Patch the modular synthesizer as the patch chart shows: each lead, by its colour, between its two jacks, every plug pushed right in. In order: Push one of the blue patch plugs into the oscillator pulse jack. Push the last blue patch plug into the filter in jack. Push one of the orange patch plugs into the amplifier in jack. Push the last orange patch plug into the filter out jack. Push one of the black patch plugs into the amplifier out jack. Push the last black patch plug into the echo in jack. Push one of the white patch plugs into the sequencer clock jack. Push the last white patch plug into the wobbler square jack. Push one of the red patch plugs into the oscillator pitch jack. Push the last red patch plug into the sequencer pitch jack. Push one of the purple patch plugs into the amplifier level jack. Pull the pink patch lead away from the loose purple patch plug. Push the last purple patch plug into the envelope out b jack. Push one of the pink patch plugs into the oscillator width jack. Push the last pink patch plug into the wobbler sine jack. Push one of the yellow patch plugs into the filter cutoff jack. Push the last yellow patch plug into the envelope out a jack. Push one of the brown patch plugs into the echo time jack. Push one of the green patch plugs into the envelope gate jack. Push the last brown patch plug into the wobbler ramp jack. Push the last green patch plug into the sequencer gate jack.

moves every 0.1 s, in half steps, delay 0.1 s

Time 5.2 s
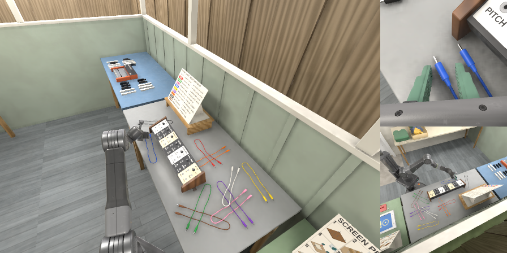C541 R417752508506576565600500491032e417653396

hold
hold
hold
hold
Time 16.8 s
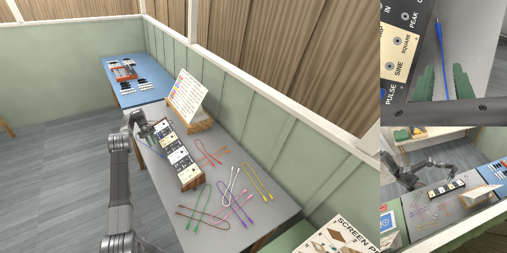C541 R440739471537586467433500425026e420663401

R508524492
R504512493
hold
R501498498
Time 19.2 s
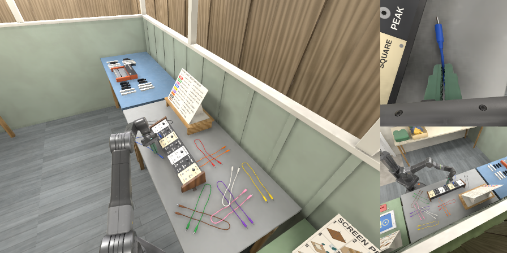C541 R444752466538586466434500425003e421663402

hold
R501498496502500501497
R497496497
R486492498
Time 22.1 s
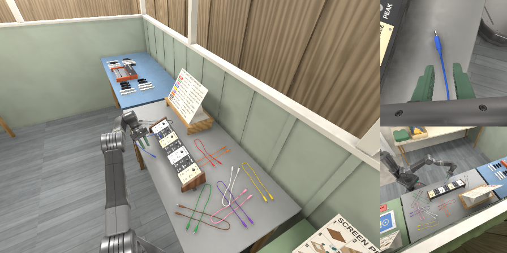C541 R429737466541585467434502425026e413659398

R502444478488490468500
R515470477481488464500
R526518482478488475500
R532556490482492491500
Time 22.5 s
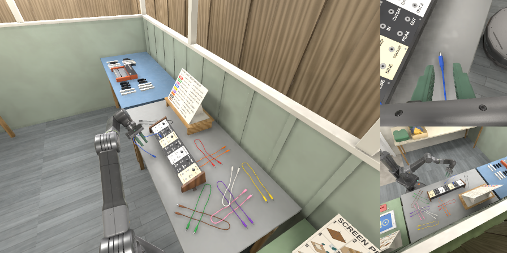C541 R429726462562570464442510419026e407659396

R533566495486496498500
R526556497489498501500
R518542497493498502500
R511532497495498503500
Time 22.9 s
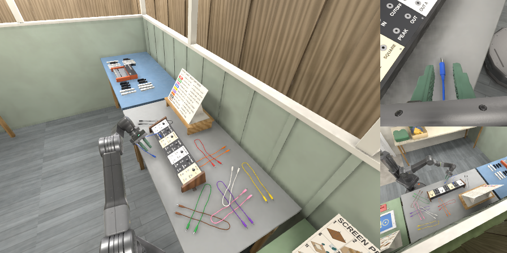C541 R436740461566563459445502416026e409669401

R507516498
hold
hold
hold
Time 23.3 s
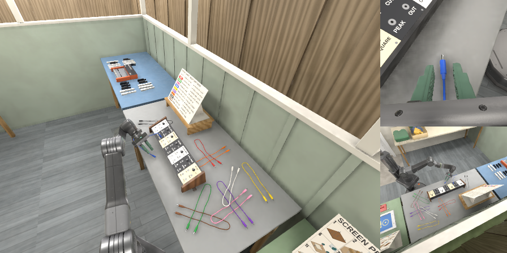C541 R437743461566563458446500416026e409671402

R508514494500500500495
R515528490
R517532490
R515526490
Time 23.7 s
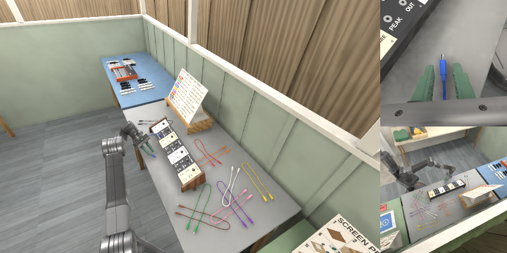C541 R439748460566563458446500416021e410672402

R510520493
R506512493
R504508495
R503504497502498501479
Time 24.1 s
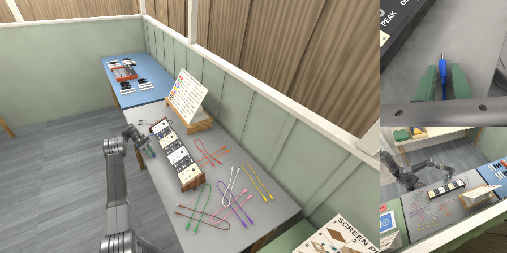C541 R441751459566563458446500416021e411672403

hold
R503500497500500500500
hold
hold
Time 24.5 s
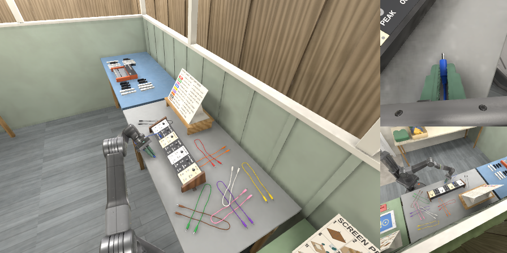C541 R441752459566563458446500416010e411672402

hold
R501484498
R501464498
R495442495498498508500
R490428491496496515500
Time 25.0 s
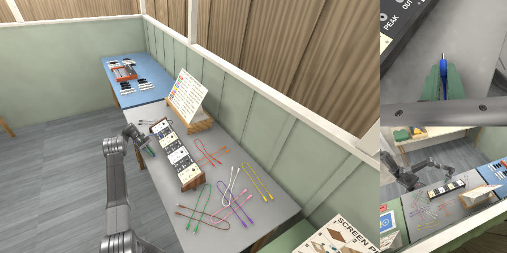C541 R441748459566563458446500416010e411670402

R483416487491492531500
R480412484485488546500
R486422482484482558500
R498436485486478563500
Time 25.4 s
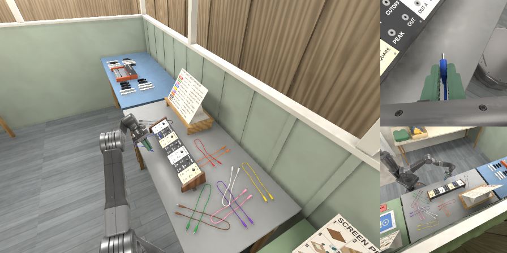C541 R437731457553573457454483413010e414655396

R510438488490476564500
R521438493497472563500
R539444503505470562500
R554454513512470560500
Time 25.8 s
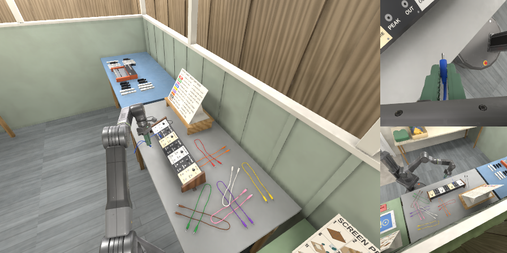C541 R439718455522588459486461409010e424641390

R566466523521468558500
R574476531530466554500
R578484534534468547500
R575498536537472539500
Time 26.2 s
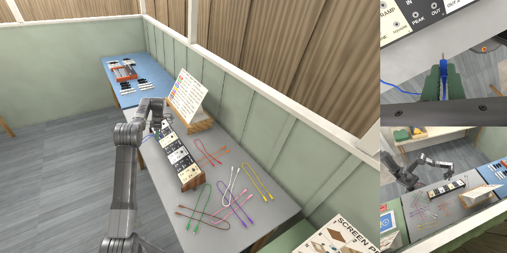C541 R452710460489596474523477405010e441634386

R560528531528480527500
R545554523515490515500
R529560516
R521552508
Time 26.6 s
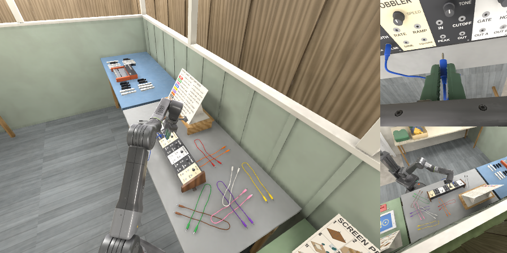C541 R467718467471595490540503409010e454639388

R513540504
R512528503
R506512502
hold
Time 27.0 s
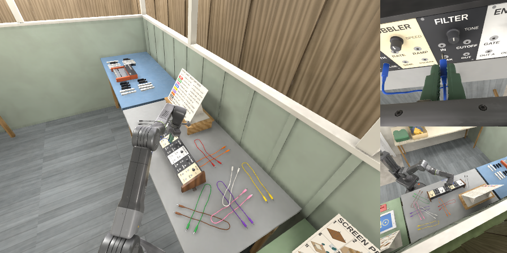C541 R470725469471595490540503408010e455642391

R501498498
hold
hold
R502500499
R504500499
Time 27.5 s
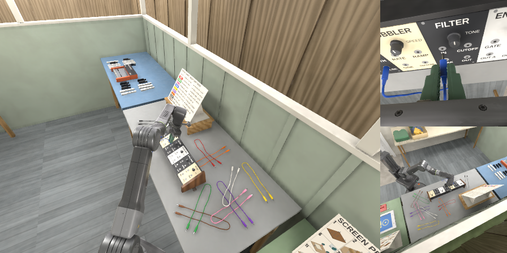C541 R470726469471595490540503408010e455643391

R504504499
R504508499
R504508499
R504508501
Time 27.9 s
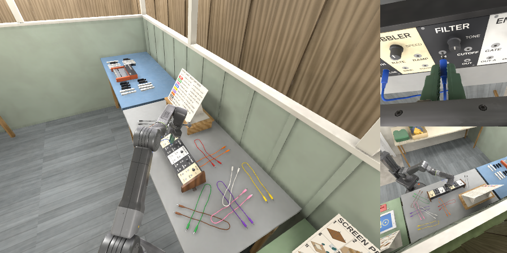C541 R471728469471595490540503408010e456644392

R504510501
R504512499
R504514499
R504512499
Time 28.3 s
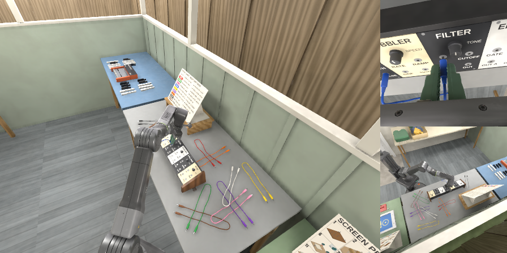C541 R471729470471595490540503408010e456646393

R506516502
R506518502501500498500
R506518502
hold
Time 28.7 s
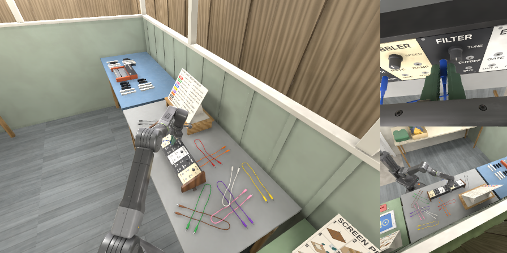C541 R472731470470595490540503409010e457647393

hold
R501504498
R499500498501500498510
R499498498501500498508
hold
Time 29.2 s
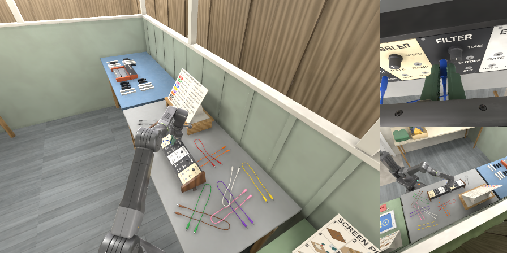C541 R472731470471595490540503409010e457647393

hold
R501494496
R505484497
R508468500
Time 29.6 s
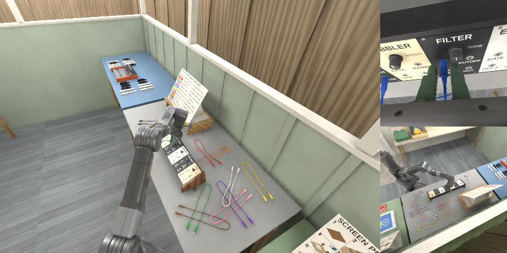C541 R472730470471595490540503409018e457646393

R510450501
R510434501
R505416497
R504402493502500499508
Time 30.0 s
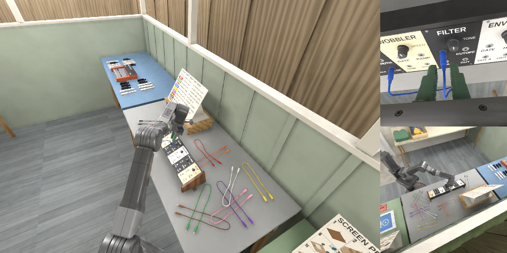C541 R474720471471595490540503409018e457644391

R527404493508502488500
R559420496513504477500
R588458504517504469500
R610498508519504464500
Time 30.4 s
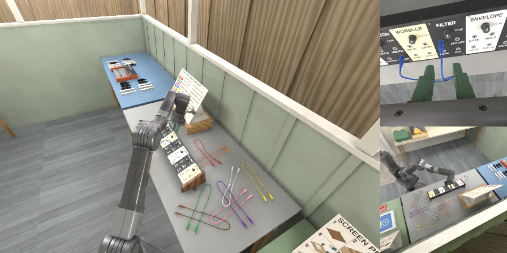C541 R480701470480598496539504408026e457637386

R616528510517502461500
R612542509517498461500
R608550508517496463500
R606552507514494465500
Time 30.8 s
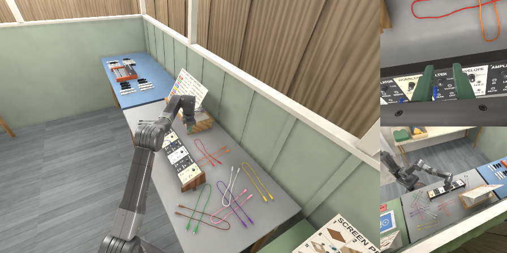C541 R505705472507599509540506408026e461635384

R604554507514492465500
R604556507514490465500
R603558504514488465500
R600558505516486467500
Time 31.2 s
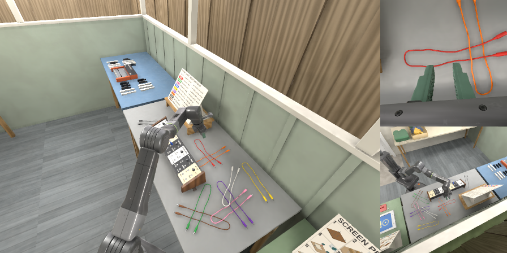C541 R531718474534591522547503412026e468639384

R594558506514484471500
R586560505513484475500
R573558506512484479500
R558556508509488484500
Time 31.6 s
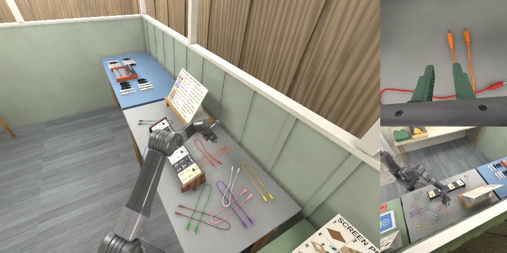C541 R549729476548581533556501417026e475644386

R543552510505492491500
R530546511504496495500
R516534509
R509524507
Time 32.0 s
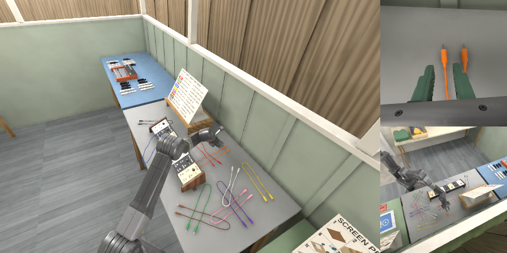C541 R559740478551576540561500421026e481653389

R503512503
hold
hold
hold
hold
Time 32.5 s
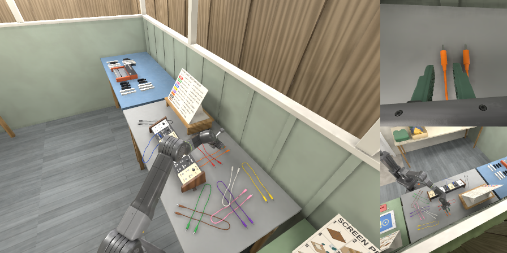C541 R560743479552575540562500421026e482656390

hold
R498500499
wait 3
R515508483500534500506
R531518471500566500500
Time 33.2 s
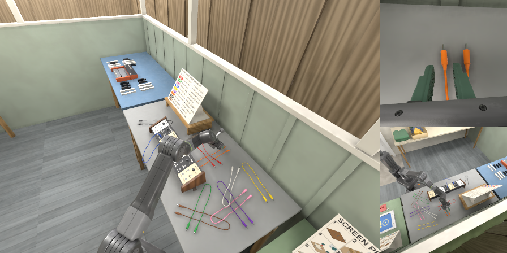C541 R560744480552575540562500421026e482657390

R536522475500564500500
R534522483501548498500
R530520488501528498500
R526518495500514500500
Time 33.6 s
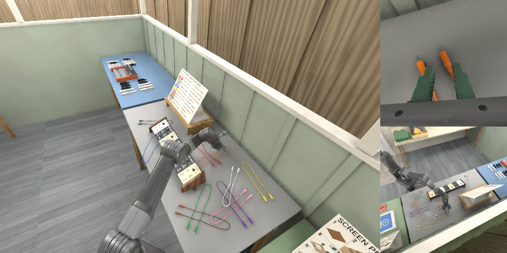C541 R568748475564576515523500403026e483669395

R519512499
R510510501
R504502499
R502500499501500498468
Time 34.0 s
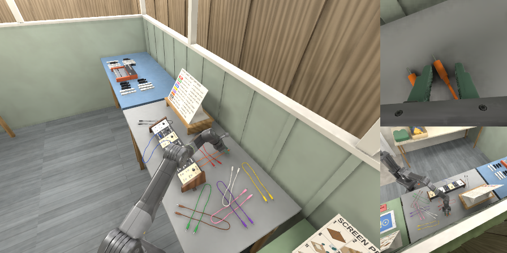C541 R572752475564576511517500401032e485677397

hold
hold
hold
hold
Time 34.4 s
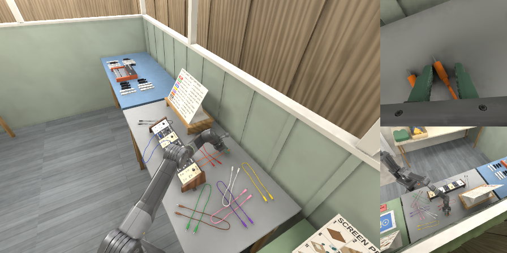C541 R572752475565575511517500401012e485678397

hold
hold
hold
R498484499
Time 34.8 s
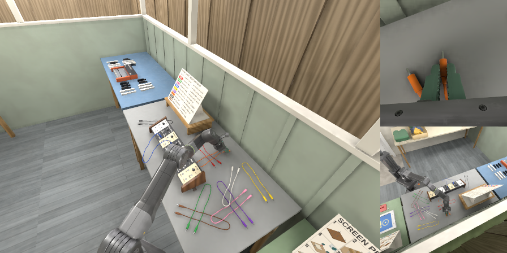C541 R572752475565575511517500401009e485678397

R499468498
R511458476497502503500
R525460447492504506500
R539460422490508507500
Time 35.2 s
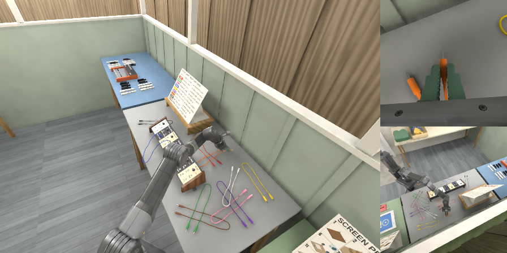C541 R574746471564577509516498401009e486674396

R544462404488510507500
R545462392485510508500
R541460385485510510500
R531456382484512512500
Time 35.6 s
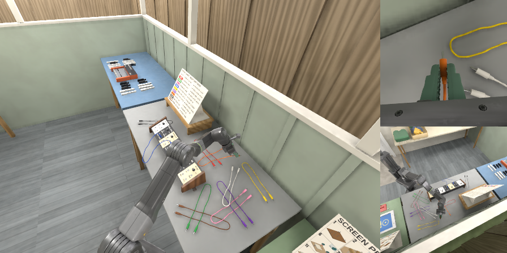C541 R584738450559581497510490401009e491662388

R521452381484512512500
R508446382484512512500
R496440381482512512500
R485436385482512514500
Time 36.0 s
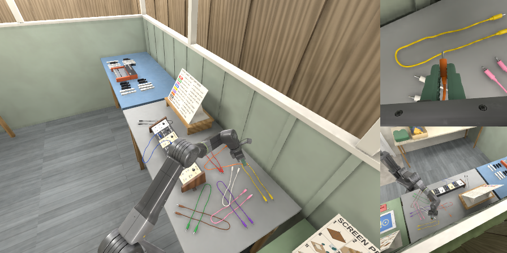C541 R588727424551584483503479402009e495648377

R475434389483512516500
R470430392484512514500
R465428395484512514500
R461426395484510514500
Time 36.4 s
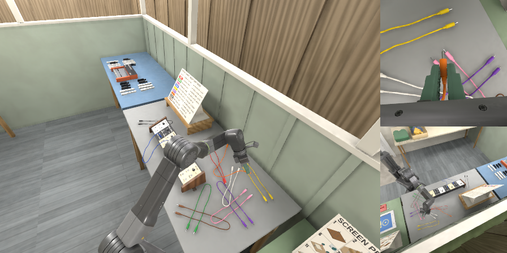C541 R583713400540586469497467406009e493633365

R460424397484510514500
R460424399486510513500
R460426399486508513500
R458424399487508511500
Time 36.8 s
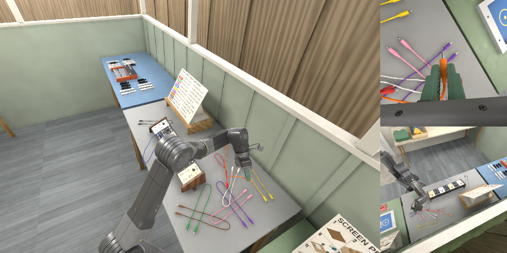C541 R575697378529586458495457410009e488621353

R458424399487508511500
R460424399487508511500
R462424400487508509500
R459424401490508507500
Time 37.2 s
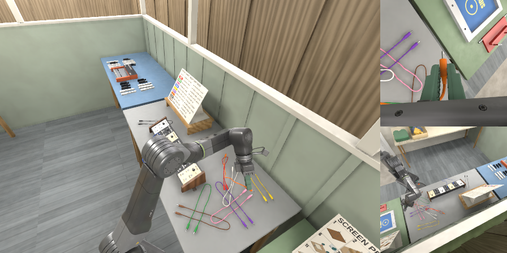C541 R566681355519583448494449414009e481611340

R457424403490508507500
R456424406490508507500
R454428412490508507500
R448432419490506507500
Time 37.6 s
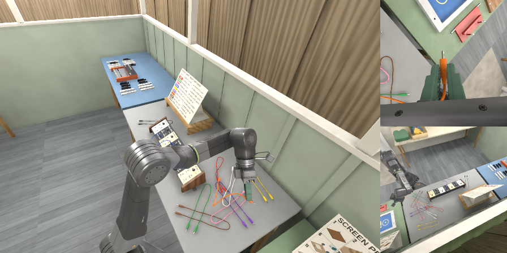C541 R558665335512581442492442419009e472604328

R439436429491504510500
R424446454496502513500
R413462486501498517500
R413490527506494523500
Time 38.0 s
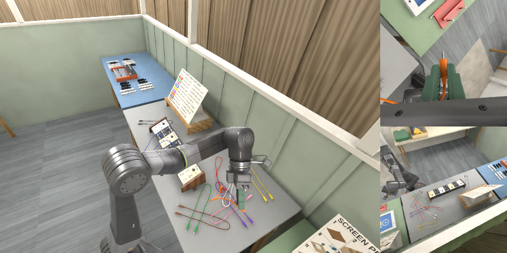C541 R543653322504579439496439421009e461599318

R421516561510488524500
R433532583512486522500
R439540591514484523500
R446546597512484522500
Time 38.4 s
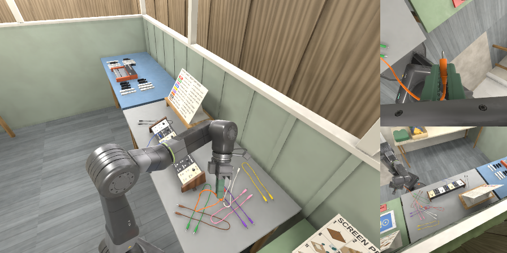C541 R527657335496583444513445417009e454597316

R446548601512484522500
R445550605511482522500
R445552607509482521500
R447552608509482521500
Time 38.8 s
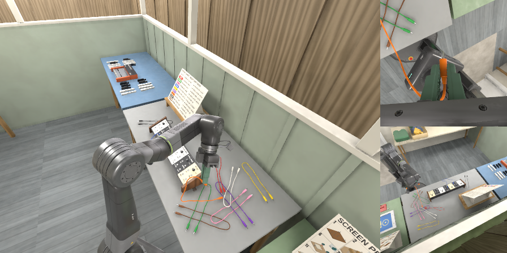C541 R516667357489586449532455417009e455599324

R447552608507482521500
R447552608505482518500
R447552608505480518500
R447554606506480516500
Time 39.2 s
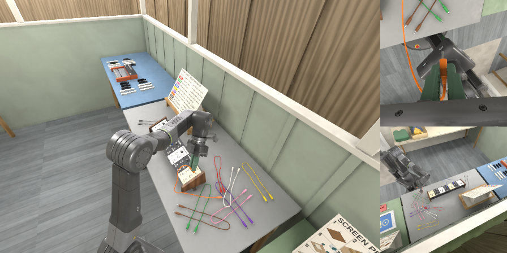C541 R504679380484585451550464421009e458603337

R447556606504480516500
R450558604502478515500
R452560603503478513500
R455564602503478511500
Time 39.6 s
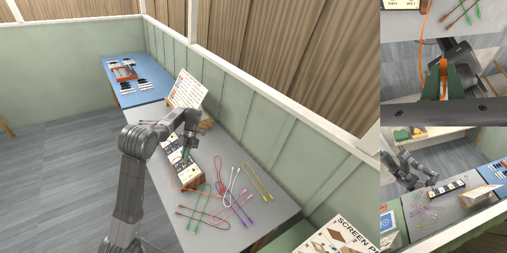C541 R494691402482584449566472430009e459611355

R455566600506478510500
R458566596506478510500
R465564588504480507500
R482568570503484505500
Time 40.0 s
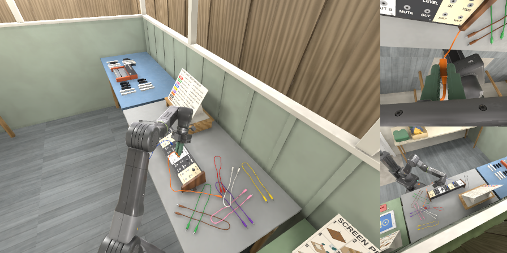C541 R485705423484584448578479441009e458623372

R499570548503490503500
R512564524
R516554509
R515540506
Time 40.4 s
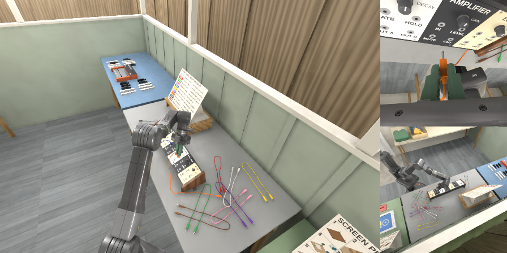C541 R486719432485584448582481446009e458634384

R509528507
R503514503
hold
R501498498
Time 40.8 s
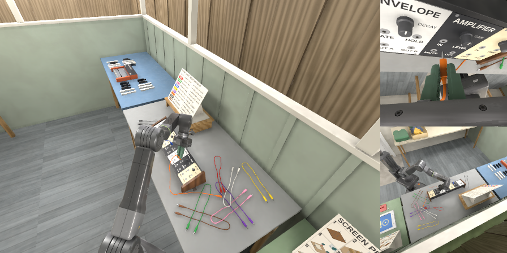C541 R487724434485584448582481446009e460638386

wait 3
R502500499
R506502500
R506506500
R504508499
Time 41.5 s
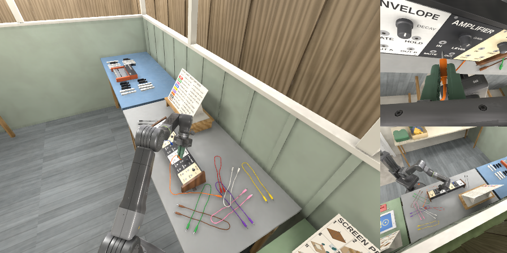C541 R488725434486584448582481446009e460639387

R504510501
R504510501
R504508499
R502508499
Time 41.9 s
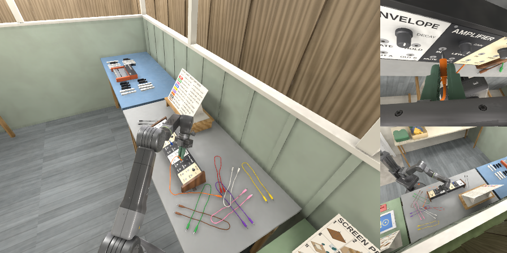C541 R489727434485584448582481446009e461640388

R502508501
R504510501
R504512499
R504514501
